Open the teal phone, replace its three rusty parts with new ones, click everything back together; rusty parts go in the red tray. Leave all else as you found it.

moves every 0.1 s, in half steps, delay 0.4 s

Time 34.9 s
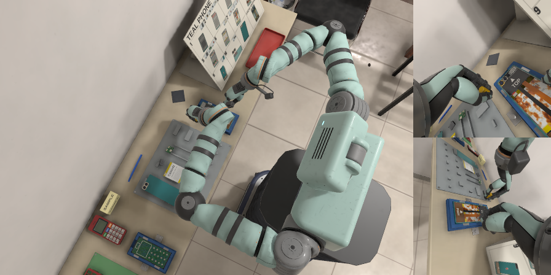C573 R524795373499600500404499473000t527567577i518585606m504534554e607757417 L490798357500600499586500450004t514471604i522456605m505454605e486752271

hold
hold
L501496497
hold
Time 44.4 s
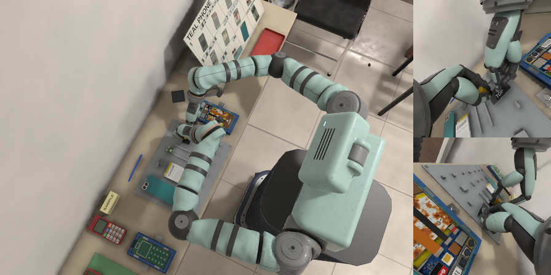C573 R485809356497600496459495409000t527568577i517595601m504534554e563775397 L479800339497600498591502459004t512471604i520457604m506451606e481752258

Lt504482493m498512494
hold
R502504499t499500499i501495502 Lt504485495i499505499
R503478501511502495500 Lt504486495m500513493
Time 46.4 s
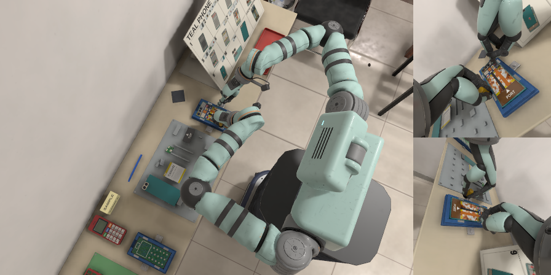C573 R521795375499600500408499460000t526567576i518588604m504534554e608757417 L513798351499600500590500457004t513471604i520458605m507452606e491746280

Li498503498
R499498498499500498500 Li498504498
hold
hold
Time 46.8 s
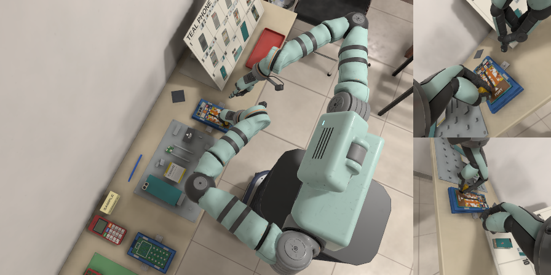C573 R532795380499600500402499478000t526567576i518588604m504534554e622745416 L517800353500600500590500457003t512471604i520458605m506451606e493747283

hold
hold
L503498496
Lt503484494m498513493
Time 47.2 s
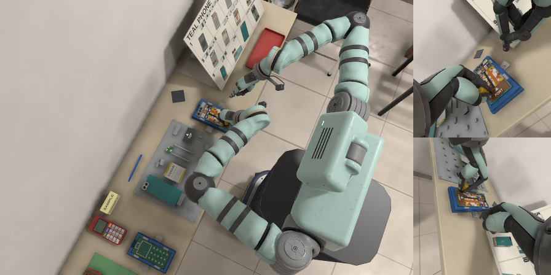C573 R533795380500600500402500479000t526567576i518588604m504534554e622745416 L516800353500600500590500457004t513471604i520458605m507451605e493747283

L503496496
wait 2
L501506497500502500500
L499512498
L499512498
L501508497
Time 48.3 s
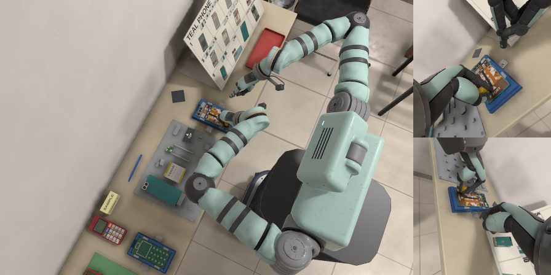C573 R533795380500600500402500479000t526567576i518588604m504534554e622745416 L516802353500600500590500456004t513471604i520458605m507451605e493749283

Lt504478491i498505498m497516491
L501504497
Lt503484494i499504499m500512494
Lt501495498i500501499m501504498
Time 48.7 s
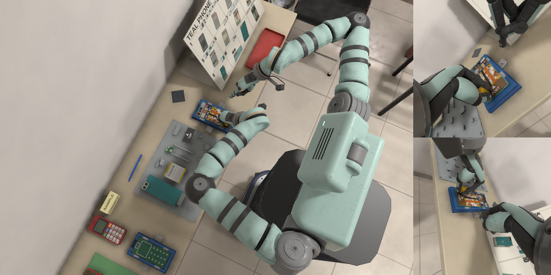C573 R533795380500600500402500479000t526567576i518588604m504534554e622745416 L517803353500600500590500456004t513471604i520458605m507452605e493750283

Lt500501500i500499500m501499500
Lt500501500i500498500m501498500
Lt500502500i500497500m500498500
R500496496 Lt500502500i500497500m500498500
Lt500505500i501492500m500495500
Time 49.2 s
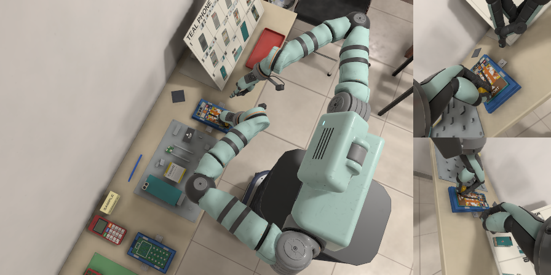C573 R533795380500600500402500479000t526567576i518588604m504534554e622745416 L517803353500600500590500456004t513472604i520458605m504452605e493750283

Lt500509500i501485500m500492500
Lt500506500i500486500m501494500
Lt500502500i500492500
hold
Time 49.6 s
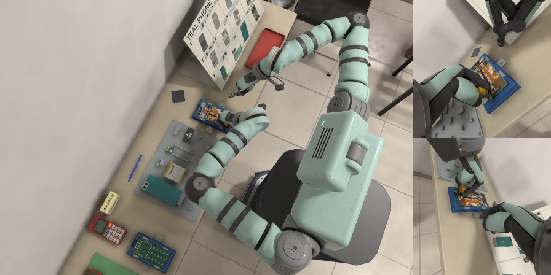C573 R532795380500600500402500479000t526567576i518588604m504534554e622745416 L517804353500600500590500456010t513474604i520454605m504449605e493750283

Li500501500
hold
hold
L500494496
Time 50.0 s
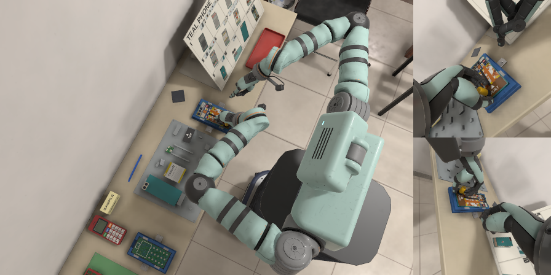C573 R532795380500600500402500479000t526567576i518588604m504534554e622745416 L517804353500600500590500456026t513480604i520441605m505442605e493750283

L499492494503500501500
hold
L503496496500500500500
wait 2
Lt500498500m500502500
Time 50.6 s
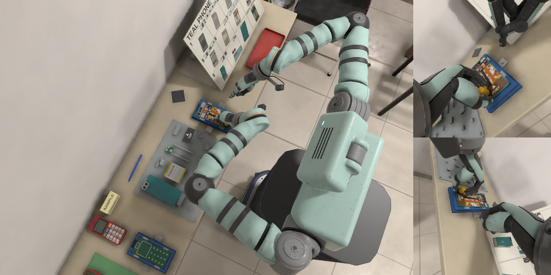C573 R532795380500600500402500479000t526567576i518588604m504534554e622745416 L516803352500600501590501456025t513480604i520442605m505442605e492750282

Lt500496500i500503500m500504500
Lm500504500
Lt500496500m500504500
Lt500497500i500503500m500504500
Lt500497500m500504500
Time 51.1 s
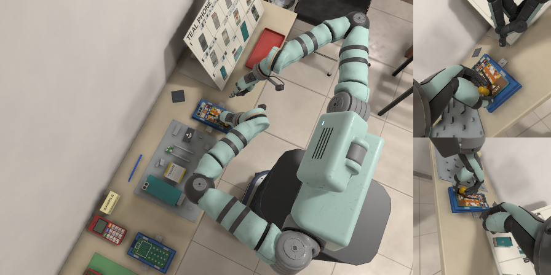C573 R532795380500600500402500479000t526567576i518588604m504534554e622745416 L516803352500600500590500456025t513479604i520442605m505442605e493749283

Lt500497500i500503500m500504500
Lt500497500i500503500m500505500
Lt500496500i500503501m500505500
Lt500501500i500503501m500499500
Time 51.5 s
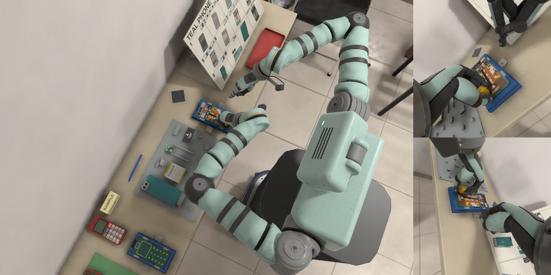C573 R532795380500600500402500479000t526567576i518588604m504534554e622745416 L516803352500600500590500456016t513475604i520445605m505447605e493749283

Li500504500
Li500506500
Li500506500
hold
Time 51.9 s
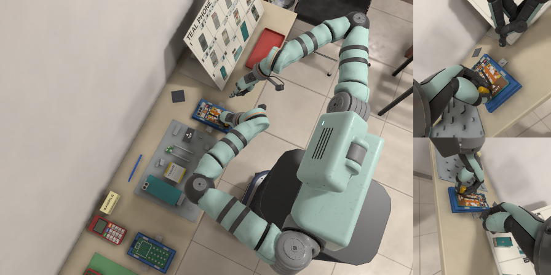C573 R532795380500600500402500479000t526567576i518588604m504534554e622745416 L516803352500600500590500456010t513473605i520448605m506451606e493749282

Lt500494499i499502499m500503499
Lt501491498i498503498m500505498
hold
Lt501491497i499505497
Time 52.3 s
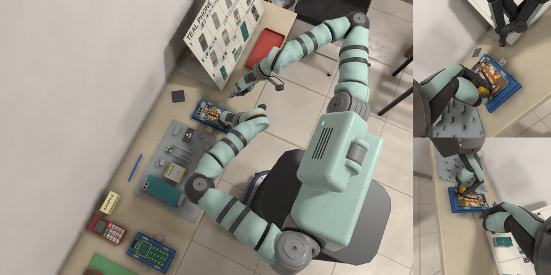C573 R532795380500600500402500479000t526567576i518588604m504534554e622745416 L516803352500600500590500456010t513474604i521453606m506449605e493749283

Lt501489497m499505498
Lt501489496i499506497m499506497
Lt501488496i498506498
hold
hold
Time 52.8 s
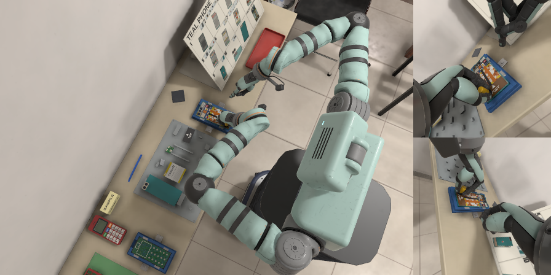C573 R532795380500600500402500479000t526567576i518588604m504534554e622745416 L517803352500600500590500456007t513472604i520454605m506451605e493750283

L500494496
L500490496
L501488497t500488496i499507497m500507497
L500488496t501486495i498508497
L500490496t501488496i499506498
L501492497t501489496m500506498
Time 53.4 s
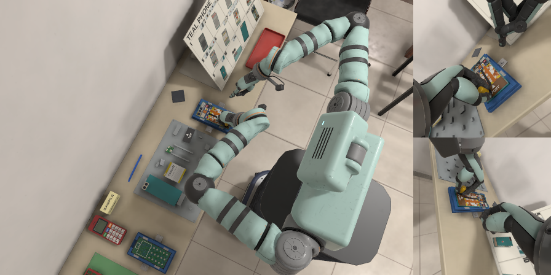C573 R532795380500600500402500479000t526567576i518588604m504534554e622745416 L517803352500600500590500456006t513471604i520454605m505451605e492749282

hold
L501492497
L501486497
L501478497
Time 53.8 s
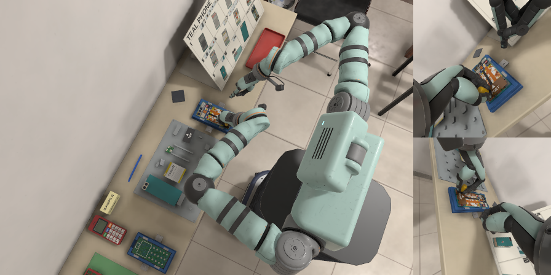C573 R532795380500600500402500479000t526567576i518588604m504534554e622745416 L516802352500600500590500456006t513471604i520454605m505451605e492748282

L501474497
L501482497
hold
hold
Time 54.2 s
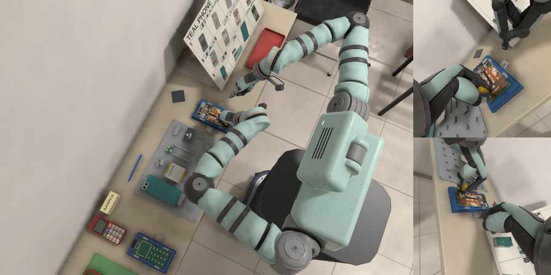C573 R532795380500600500402500479000t526567576i518588604m504534554e622745416 L516800352500600500590500456006t513471604i520454605m506451605e492747282

L470498492501500502500
R498496496 L436498486e475522461
R479498492500490500500 L411498481499498503500i498505498m499507496e471526449
R456498486500478500500 L397498479500498504500
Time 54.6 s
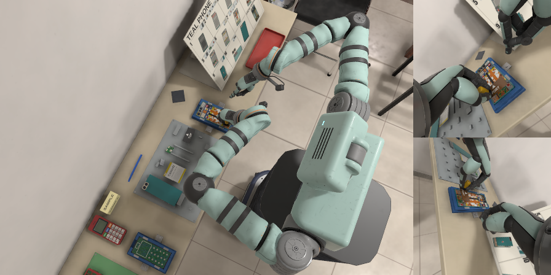C573 R532795380500600500402500479000t526567576i518588604m504534554e622745416 L516797352500600500590500456006t513471604i520454605m506451605e492745282

R439498483502470499500 L392498479501498506500
R429500481503466501500 L392498479
R426500480501464502500 L397500480500498504500m500507497
R425498478501464502500 L406502481501498506500
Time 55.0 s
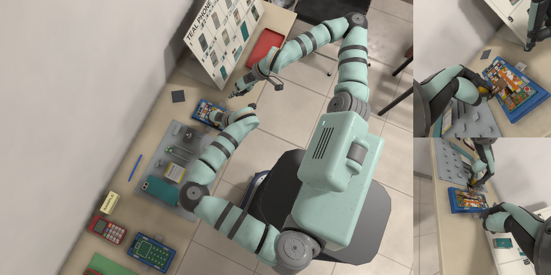C573 R530795380500600499403500476000t526567576i518588604m504534554e620747417 L504797350499600500590501456005t513471604i520455605m506451605e488748275

R425498478501464502500 L428510484t500487496m500508497
R426498480500464500500 L453520489501498502500t501485495i499506498m499509496
R426498480501464502500 L479530493501498502500t500487496i499505498m499508496
R426498480501464502500 L494532496t500489496i499504498
